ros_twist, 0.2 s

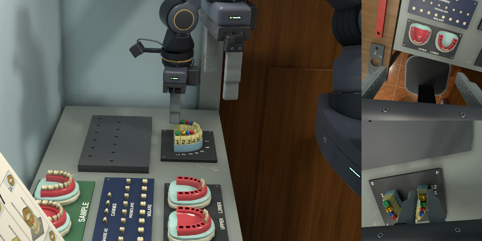R 450 -255 61, 0 0 -100, -26 -97 0, 16. L 452 96 275, 0 0 -100, 0 -100 0, 110. Base. Camera 686 934 580, -19 -90 -40, -98 19 4

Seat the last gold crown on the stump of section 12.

right_twist: {linear: {x: -0.001, y: 0.001, z: 0.104}, angular: {x: 0.00, y: 0.00, z: 0.00}}
right_gripper: {position: 0.016}
left_twist: {linear: {x: 0.000, y: 0.000, z: 0.000}, angular: {x: 0.00, y: 0.00, z: 0.00}}
left_gripper: {position: 0.110}
cmd_vel: {linear: {x: 0.000, y: 0.000}, angular: {z: 0.00}}
